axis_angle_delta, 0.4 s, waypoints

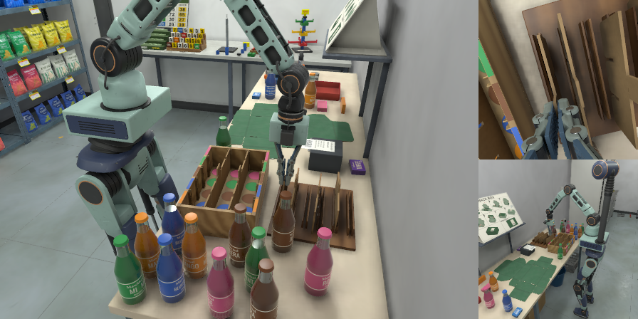R 539 -62 123, 0 0 -100, 100 1 0, 3. Base. Camera 617 -853 655, -22 83 -52, 97 26 0

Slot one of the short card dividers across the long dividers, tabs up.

position: -1.9 1.2 10.4; rotation: -0.01 -0.01 -1.00 19.9; gripper: 0.0
base: 0.0 0.0 0.0
